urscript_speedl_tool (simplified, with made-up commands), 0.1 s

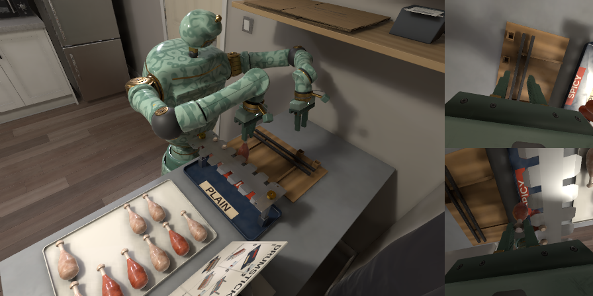R 122 517 625, 0 100 0, -76 0 -65, 21. L 366 558 756, 17 97 -20, -76 0 -65, 36. Base. Camera 754, 4 68 73, 100 -6 0

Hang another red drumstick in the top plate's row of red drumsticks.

right: speedl(in_tool([0.002, 0.029, 0.125, 0.00, 0.00, 0.00]), a=5)
right: rq_move(214)
left: speedl(in_tool([0.000, 0.000, 0.000, 0.00, 0.00, 0.00]), a=5)
left: rq_move(171)
set_base([0.000, 0.000, 0.00])
